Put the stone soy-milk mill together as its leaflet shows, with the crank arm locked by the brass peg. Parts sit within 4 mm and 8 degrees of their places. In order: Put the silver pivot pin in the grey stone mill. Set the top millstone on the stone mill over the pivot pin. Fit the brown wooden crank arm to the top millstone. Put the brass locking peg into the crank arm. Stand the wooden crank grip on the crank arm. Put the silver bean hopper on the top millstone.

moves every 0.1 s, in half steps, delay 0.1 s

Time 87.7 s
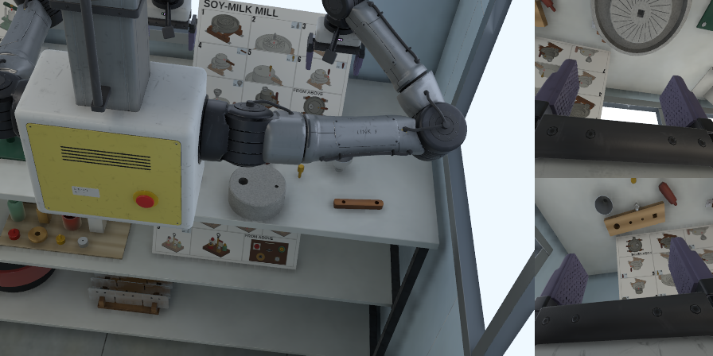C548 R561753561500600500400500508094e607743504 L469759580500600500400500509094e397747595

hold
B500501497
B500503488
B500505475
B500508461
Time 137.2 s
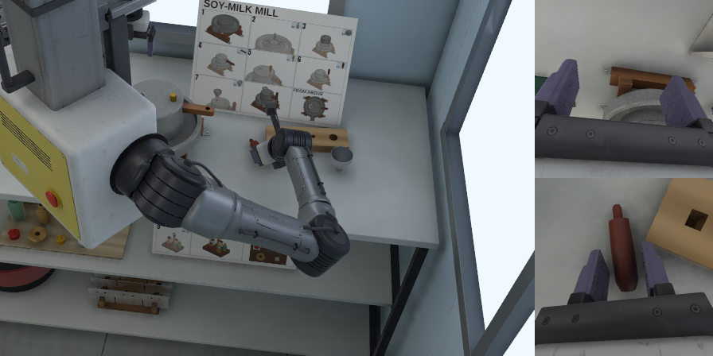C548 R529841575466577554584500554040e555796470 L440804627500600500600500492094e362735623

hold
hold
hold
hold
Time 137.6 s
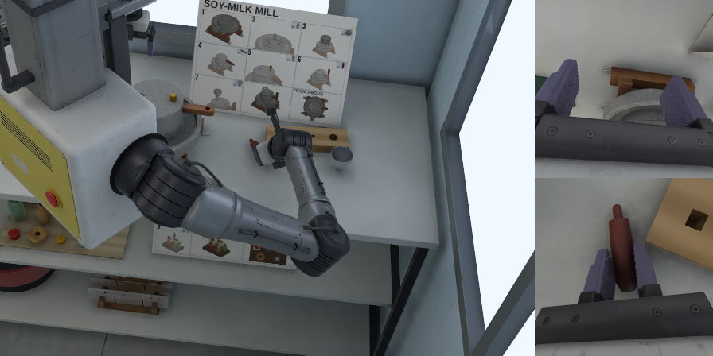C548 R529841575466577554584500554024e555796470 L440804627500600500600500492094e362735623

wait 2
R500476500e510484501
R496448501497496497500
R484420497487480489500
R471406493475464481500
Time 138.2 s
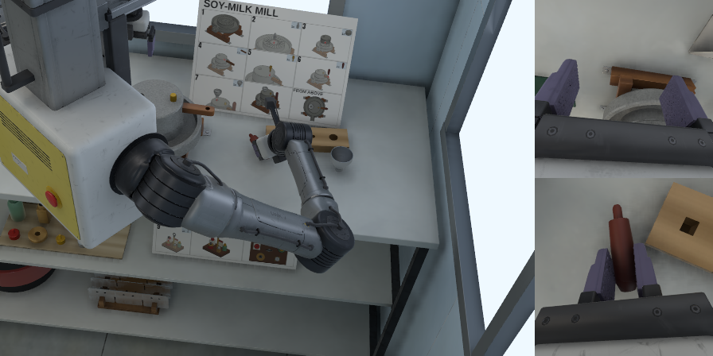C548 R528834575466579552583499556024e557793471 L440804627500600500600500492094e362735623

R463394492469452471500
R459390491467448466500e519406590
R459390489468446462500
R461388489471446459500
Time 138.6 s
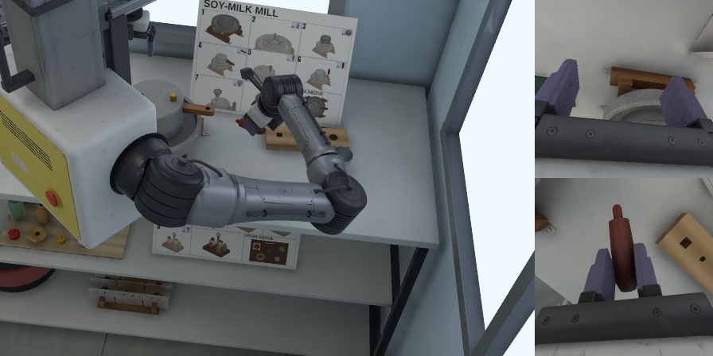C548 R519809573474595519556499583024e562773489 L440804627500600500600500492094e362735623

R461392491476446457500
R460396493479444453500
R462420494485442449500e472404579
R461444496490442446500e469392570
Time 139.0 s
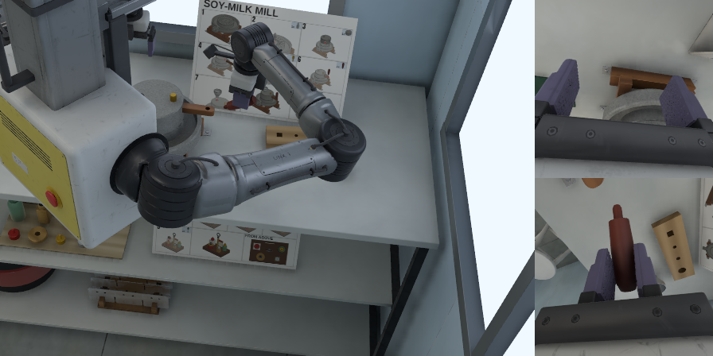C548 R512789572503600501519499598024e559753506 L440804627500600500600500492094e362735623

R461468498497442446500e462380563 Le498500499
R460478502501440446500e457390555
R459486503507440446500e455424548
R456490505513440447500e447428546
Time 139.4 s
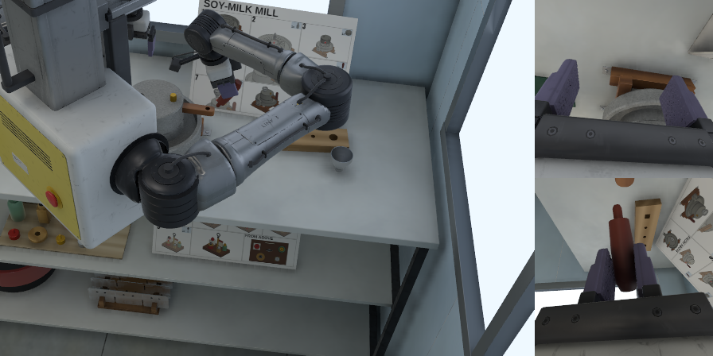C548 R505784572536593508481499598024e552735516 L440804627500600500600500492094e362735623

R456490505518442451500e445422539
R458492507523444455500e445434534
R463494505523452463500
R469498505519464475500
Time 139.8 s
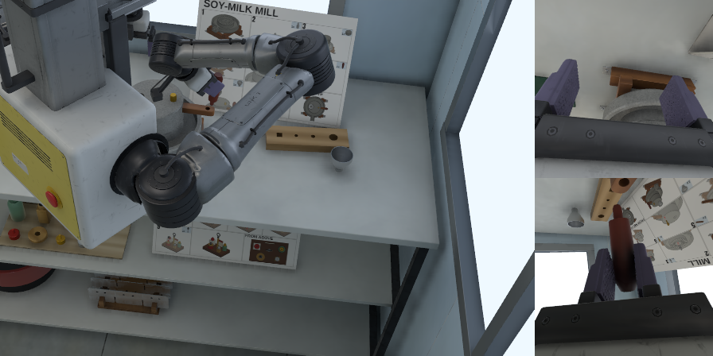C548 R496783573556573539443500582024e541721524 L440804627500600500600500492094e362736623

R482510503511478485500
R493522502
R497518501503498499500
R500508500
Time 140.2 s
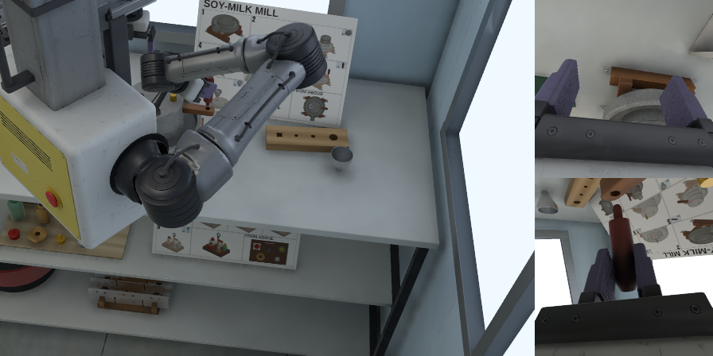C548 R492785573557564552433500574024e537720528 L440804627500600500600500492094e362736623

hold
R500500500
hold
hold
R500504500498500499500
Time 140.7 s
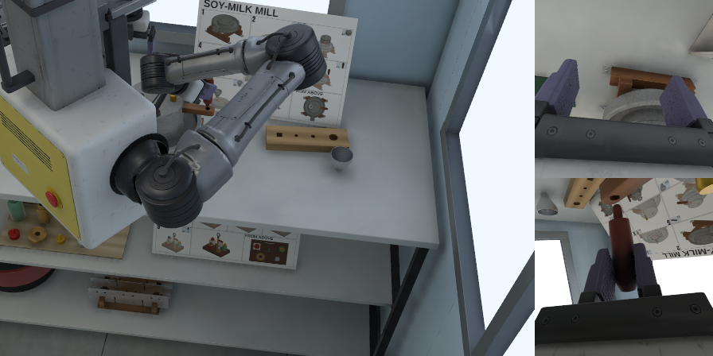C548 R492785573557564552433500574024e537721528 L440804627500600500600500492094e361736623

R501508498
R501516498
R500520500
R500516500
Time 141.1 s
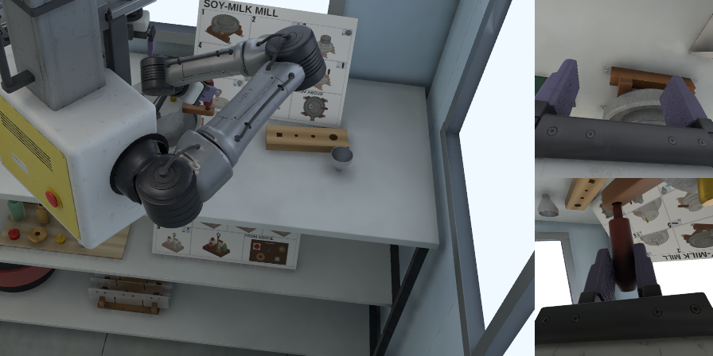C548 R492788573557564552433500574024e536722528 L440804627500600500600500492094e361736623

hold
hold
hold
R500510500
R499518497500502500500
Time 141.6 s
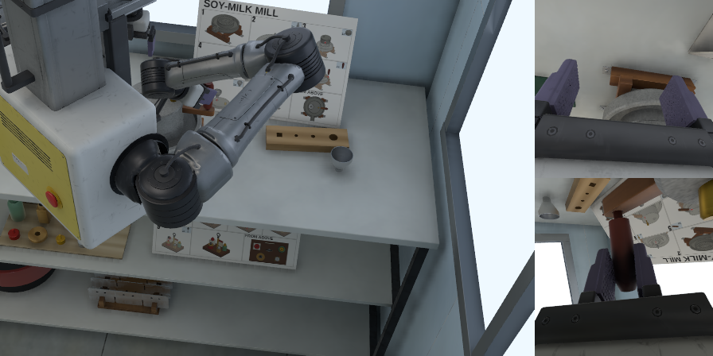C548 R492790573557564551433500574024e536724529 L440804627500600500600500492094e361736623

R499516497
hold
hold
R501502498500500500515
hold
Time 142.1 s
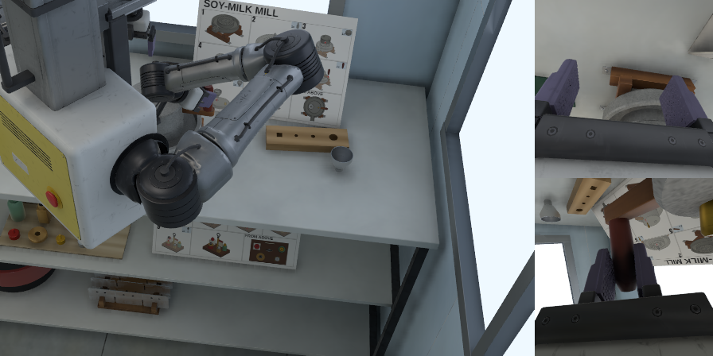C548 R492792573557564551433500574024e536725529 L440804627500600500600500492094e361736623

hold
hold
hold
hold
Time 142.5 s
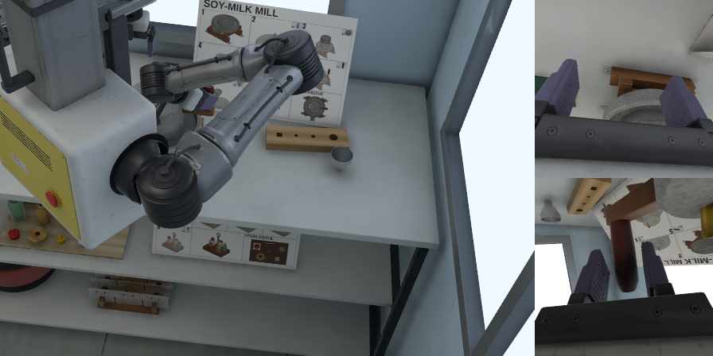C548 R492792573558564551433500574039e536725529 L440804627500600500600500492094e361736623

R500498500500502500540
R502484501498502499540e496482499
R504466501497502501538
R513446500497504503500
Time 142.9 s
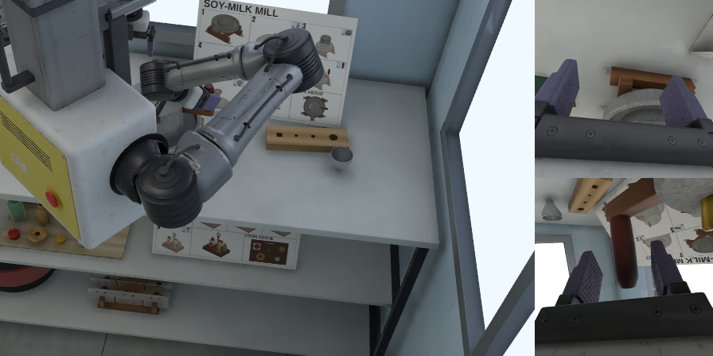C548 R493790573558564550434501575062e536724529 L440804627500600500600500492094e361736623

R522436497496506505500
R535444497496510507500
R545460498492516510500
R566484496488522517500e547492454
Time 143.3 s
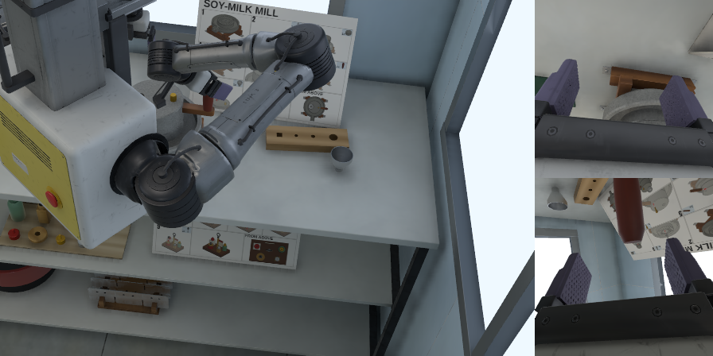C548 R499778572558569543440500580086e543716522 L440804627500600500600500492094e361736623

R585506496486528523500e555506447
R601530495486534525500
R604546492485536527500
R604556492488536530500
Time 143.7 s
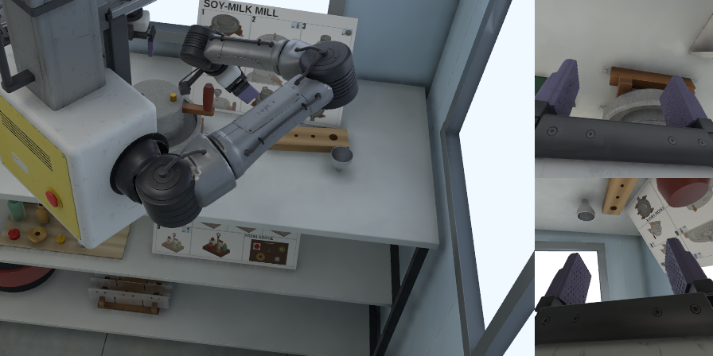C548 R519782571552582523459501591086e555721510 L440804627500600500600500492094e362735623

R601560493490536530500
R599564494492534531500
R596566496494534530500e531548456
R594568497497534528500
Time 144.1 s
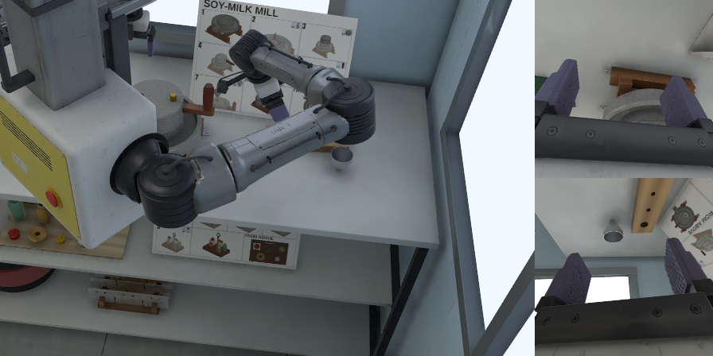C548 R539795570536593506484500599086e564732499 L440804627500600500600500492094e361736623

R593568499497532528500
R591570498499532529500
R591570498501532528500
R589568498504532527500
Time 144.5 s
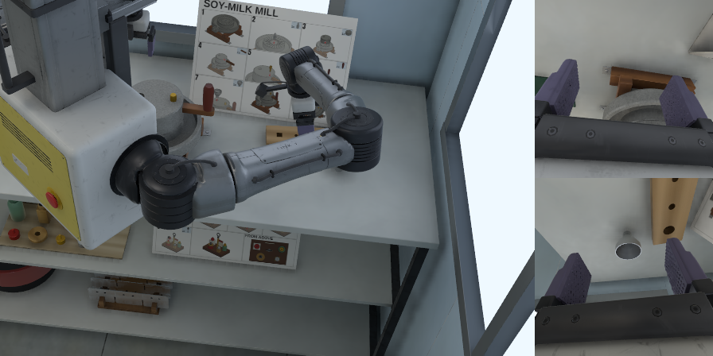C548 R556808570519598499504500600086e567741494 L440804627500600500600500492094e361736622

R582562499505528525500
R565548500504522520500
R544532502504516514500
R520516502
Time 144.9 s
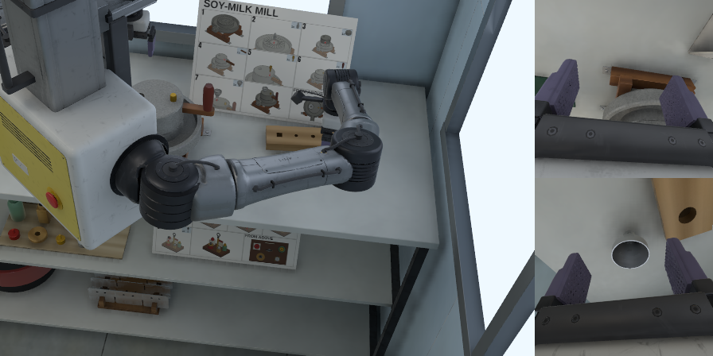C548 R572820569502600499523500597086e567752491 L440804627500600500600500492094e361736622

R506506502502502501500
hold
R500500500500500500500
Re499492502
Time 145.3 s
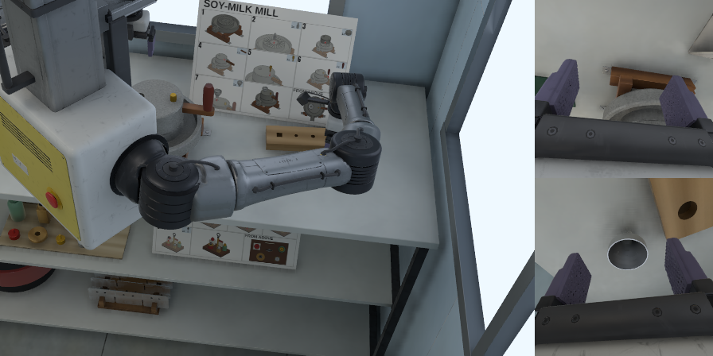C548 R573821570500600500525500597086e567754491 L440804627500600500600500492094e361736622

hold
hold
R509522499
R520542498
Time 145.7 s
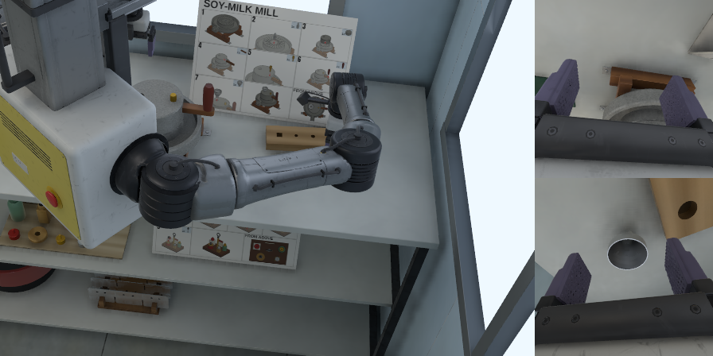C548 R573821570500600500525500597086e567753491 L440804627500600500600500492094e362736623

R522550497
R520544496500500500486
R518540495
R514534496
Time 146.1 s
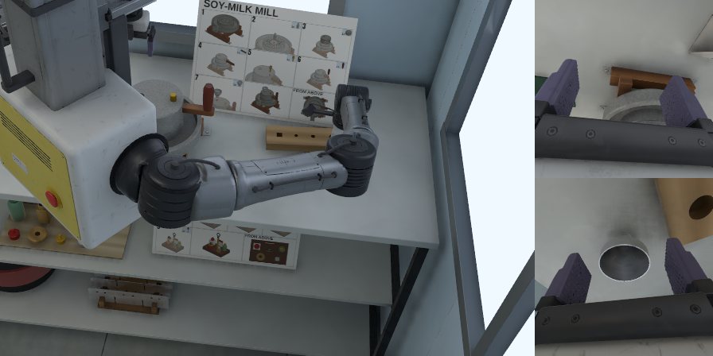C548 R578832569500600500525500597083e565759493 L440804627500600500600500492094e362736623

R509520499
hold
hold
R500498500500500500460
